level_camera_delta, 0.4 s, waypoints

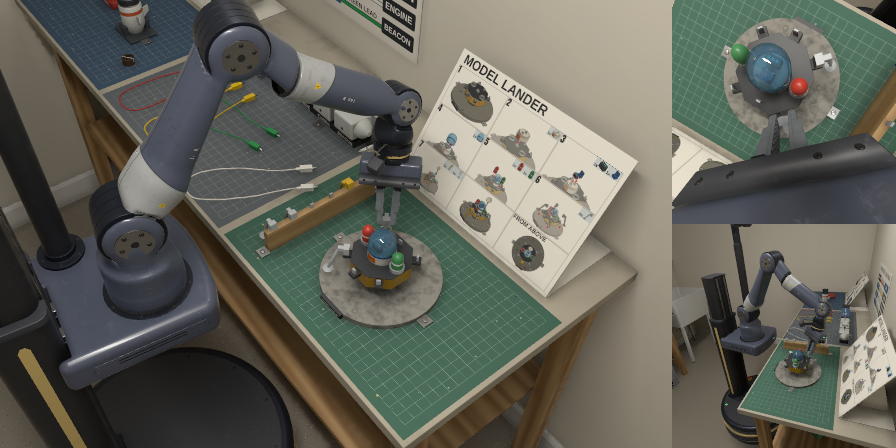R 90 996 931, -5 94 -33, -99 -1 13, 14. Base. Camera 1096, 0 74 68, 100 1 0

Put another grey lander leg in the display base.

R500510500500500499486 B500500500
